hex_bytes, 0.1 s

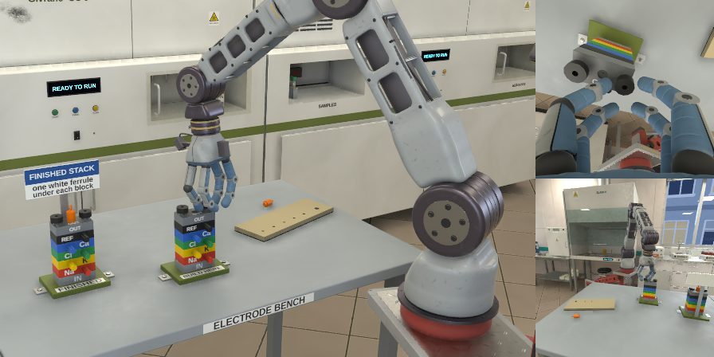R -96 543 1430, 11 99 -8, 60 0 80, 31, tips 18 -23 146, 18 24 146, -18 16 144, -18 -16 144. Base. Camera 699, 1 32 95, 100 -3 0

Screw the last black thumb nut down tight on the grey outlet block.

8088217F77A980057BC158008008008008008008008148038007F1809800800800
